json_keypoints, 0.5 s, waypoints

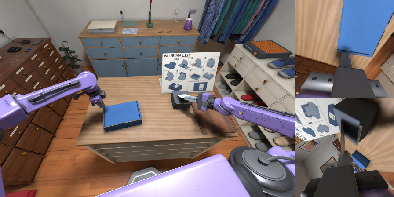R 457 -368 1008, 75 49 -44, -56 13 -82, 0. L 560 147 984, 1 0 -100, -100 4 -1, 0. Base. Head -16 52. Camera 122 -21 1536, 59 -17 -79, -27 -96 0
{"right": {"points": [366.8, -426.8, 1060.9, 462.6, -369.1, 1016.3, 451.2, -366.5, 999.7]}, "left": {"points": [558.9, 146.4, 1104.3, 549.7, 147.0, 984.3, 569.7, 146.2, 984.4]}, "base": [0.0, 0.0, 0.000], "head": [-0.274, 0.907]}

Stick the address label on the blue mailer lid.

{"right": {"points": [368.8, -426.7, 1080.3, 464.6, -368.9, 1035.8, 453.4, -366.4, 1019.4]}, "left": {"points": [559.2, 146.4, 1104.0, 550.0, 147.0, 984.0, 570.0, 146.2, 984.1]}, "base": [0.1, 0.0, 0.001]}
